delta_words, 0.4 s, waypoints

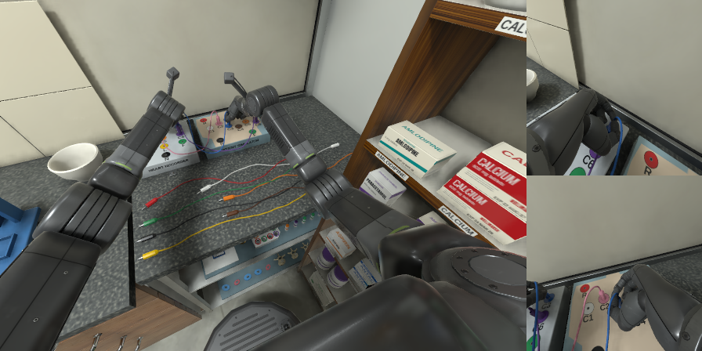R -132 418 628, -68 73 6, 9 0 100, 0, tips 18 40 106, 20 49 107, 6 44 68, -10 40 60, -21 40 55. L -306 414 624, 18 73 66, 97 0 -26, 0, tips 18 -38 107, 20 -52 108, 6 -43 71, -10 -40 63, -21 -39 57. Base. Camera 494, 1 76 65, 100 -1 0

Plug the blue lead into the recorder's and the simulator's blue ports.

R down 4 tipaway 0t503519488i504484488m500500496r500500497l500501497 L left 2 down 3t501488493i502512492m500500495r500500497l500500497 B500500500
